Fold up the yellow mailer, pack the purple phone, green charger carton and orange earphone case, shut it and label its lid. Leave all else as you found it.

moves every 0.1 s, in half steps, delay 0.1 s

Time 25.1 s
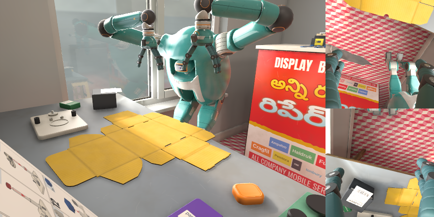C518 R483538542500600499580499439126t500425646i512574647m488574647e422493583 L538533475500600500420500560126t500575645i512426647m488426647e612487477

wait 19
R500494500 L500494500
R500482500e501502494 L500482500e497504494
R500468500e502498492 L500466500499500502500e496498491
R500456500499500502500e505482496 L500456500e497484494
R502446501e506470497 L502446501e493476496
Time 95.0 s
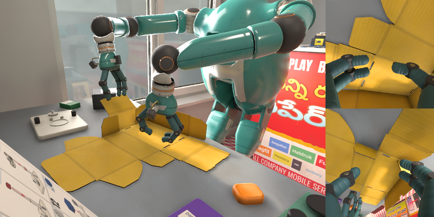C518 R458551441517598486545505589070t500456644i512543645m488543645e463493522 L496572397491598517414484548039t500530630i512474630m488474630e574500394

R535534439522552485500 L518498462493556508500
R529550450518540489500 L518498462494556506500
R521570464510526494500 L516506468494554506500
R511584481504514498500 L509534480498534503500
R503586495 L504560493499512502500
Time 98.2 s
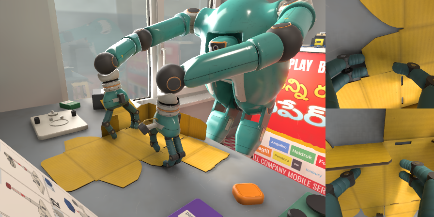C518 R465578428522597492571490570069t500457644i512543645m488543645e477506501 L499583389491599514446484583042t500529629i512468633m488472631e574505396

L492494509492498514500i500513495
L491492511490498517500i500513495
L491494511492500518500i500513495
L491496511496500511500
Rt500492501 L492498509499500506500i500514494
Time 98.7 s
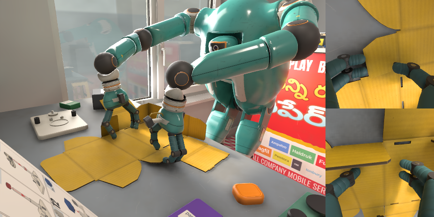C518 R465578429521597492571490569069t500456644i512543645m488543645e477506501 L498581389478598505446484582041t500529629i512470632m488472631e582504391

L490498510497500510500
L490498513491500516500
L490496513489498519500
L490498513492498518500
Rt500495500 L491500511495500513500
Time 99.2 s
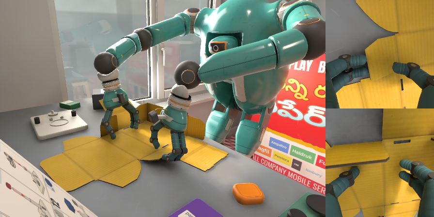C518 R465578429521597492571490569071t500455644i512543645m488543645e477506501 L498580390467594497445484582040t500529629i512472629m488472631e588503388

L491502511498502508500
L491502511493500512500i500511497
Rt500496501 L490502513487496522500i500511498
L490504513485490526500
Rt500497501 L490504513486486524500i500511499
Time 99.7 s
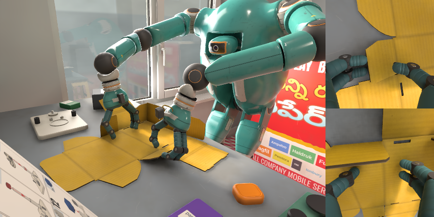C518 R465578429521597492571490569071t500455644i512543645m488543645e477506501 L497580390455588486444484582040t500529629i512473629m488472631e593505386

L486504513489480519500
Rt500497501 L485504510493474512500
Rt500498501 L485502510499470506500i500510498
L484500507501468503500
L484502507502466501500
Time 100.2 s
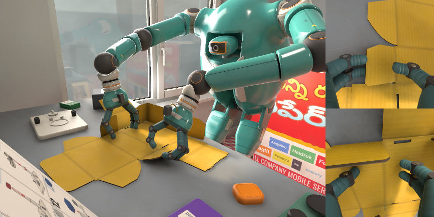C518 R464578429521597492571490569071t500455644i512543645m488543645e477506501 L495580389451581467428483567040t500529629i512472631m488472631e592512389

Rt500498501 L485502505502466501500
L486502504502466501500
Rt500499501 L487502502502466501500e462508522
L487502502501466503500i500509497
L489502503499468502500
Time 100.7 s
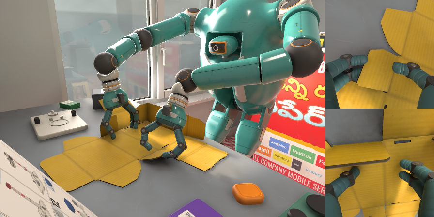C518 R464578429521597492571490569070t500455644i512543645m488543645e477506501 L494580388464581453410483541039t500529629i512473631m488471631e583515394

L490502506500480500500i500508497
Li500507498m500501499
L491500508502498501500
Li500506498
Rt500499500 L492500507504500500500
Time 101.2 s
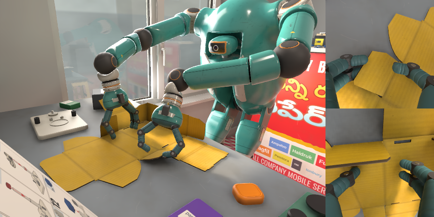C518 R464578428521597492572490569070t500456644i512543645m488543645e477506501 L494580387470580449406483529039t500529629i512474630m488472631e580516396

L495500497514500499500
L499500490525500496500i500506498
R505516503t500500501 L498494492539504493500i500505499
R505518503 L493488500551512492500i500503500
R505520503 L491486508552522493500i500501500
